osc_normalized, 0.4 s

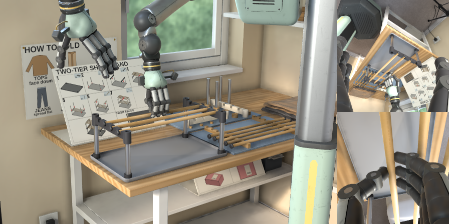R 417 -81 158, -14 10 -99, -77 61 17, 6, tips 0 -14 144, 23 9 147, 0 9 147, -23 10 146. L 460 363 404, -4 -26 -96, 99 -14 0, 126, tips 0 76 145, 23 -74 147, 0 -74 147, -23 -74 147. Base. Camera -114 1518 666, 28 -92 -29, -96 -29 1

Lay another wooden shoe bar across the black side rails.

[0.002, 0.001, 0.008, 0.000, 0.000, 0.000, 0.86, 0.000, -0.064, 0.016, 0.000, 0.038, 0.013, 0.000, 0.038, 0.013, 0.000, 0.037, 0.015, 0.000, 0.000, 0.000, 0.000, 0.000, 0.000, -1.00, 0.000, 0.000, 0.000, 0.000, 0.000, 0.000, 0.000, 0.000, 0.000, 0.000, 0.000, 0.000, 0.000, 0.000, 0.000]
